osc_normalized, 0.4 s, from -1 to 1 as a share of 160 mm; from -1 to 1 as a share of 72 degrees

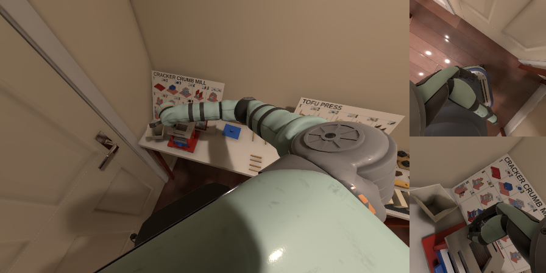R 521 -98 993, -1 2 -100, 95 -32 -1, 17, tips 13 25 104, 18 53 105, 3 55 105. L 160 205 618, 53 -68 -51, 27 -43 86, 81, tips 13 10 103, 18 -89 104, 3 -90 105. Base. Head -29 57. Camera 53 -33 1562, 47 -26 -84, -48 -88 0

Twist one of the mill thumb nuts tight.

[0.006, 0.000, 0.005, -0.001, 0.000, -0.514, 0.95, -0.013, -0.066, 0.019, 0.009, 0.027, 0.007, -0.002, 0.032, 0.011, 0.000, 0.002, -0.001, 0.000, 0.000, 0.000, -1.00, 0.000, 0.000, 0.000, 0.000, 0.000, 0.000, 0.000, 0.000, 0.000, 0.000, 0.000, 0.000, 0.000, 0.000]
